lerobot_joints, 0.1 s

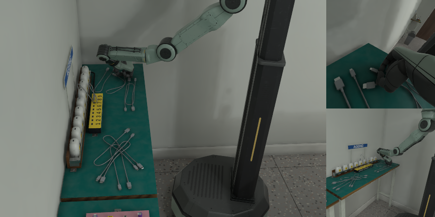R joints 4 39 46 -36 -107 151, 637 -192 2, 16 -32 -93, -89 -46 0, 0, tips 22 46 129, 25 64 131, 8 52 89, -13 48 79. Torso joints 653. Base. Camera 143 1732 1114, 11 -82 -56, -99 -16 4
{"j1.pos": 4.4, "j2.pos": 39.0, "j3.pos": 46.2, "j4.pos": -35.8, "j5.pos": -107.3, "j6.pos": 151.1, "grip.pos": 0, "thumb_x.pos": 22.1, "thumb_y.pos": 46.4, "thumb_z.pos": 129.0, "index_x.pos": 25.2, "index_y.pos": 63.7, "index_z.pos": 131.1, "middle_x.pos": 8.2, "middle_y.pos": 52.1, "middle_z.pos": 88.6, "ring_x.pos": -13.4, "ring_y.pos": 48.5, "ring_z.pos": 79.3, "t1.pos": 652.9, "forward.pos": 0.0, "left.pos": 0.0, "turn_left.pos": 0.0}

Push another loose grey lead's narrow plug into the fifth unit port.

{"j1.pos": 4.0, "j2.pos": 38.1, "j3.pos": 49.8, "j4.pos": -36.2, "j5.pos": -109.7, "j6.pos": 149.8, "grip.pos": 0, "thumb_x.pos": 23.1, "thumb_y.pos": 55.4, "thumb_z.pos": 125.0, "index_x.pos": 26.2, "index_y.pos": 54.6, "index_z.pos": 125.9, "middle_x.pos": 8.2, "middle_y.pos": 52.0, "middle_z.pos": 85.0, "ring_x.pos": -13.4, "ring_y.pos": 48.4, "ring_z.pos": 75.7, "t1.pos": 652.9, "forward.pos": -0.1, "left.pos": 0.0, "turn_left.pos": 0.0}
